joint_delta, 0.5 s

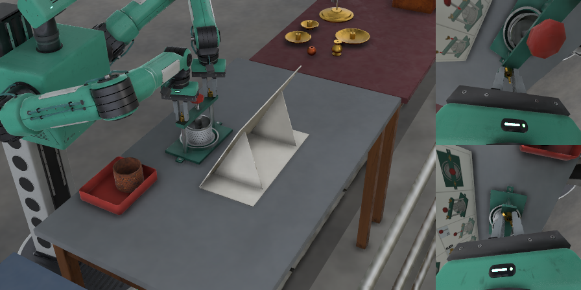R joints 111 1 -100 102 -71 78 -6, 420 129 158, 0 -1 -100, -98 -22 0, 17. L joints -43 122 46 127 -73 76 -14, 441 298 155, 0 0 -100, -94 -33 0, 18. Torso joints 521. Camera 1230 -1259 1212, -36 72 -59, 91 41 -5

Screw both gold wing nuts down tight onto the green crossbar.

R500512503514499499493528 L507491496496503506503528
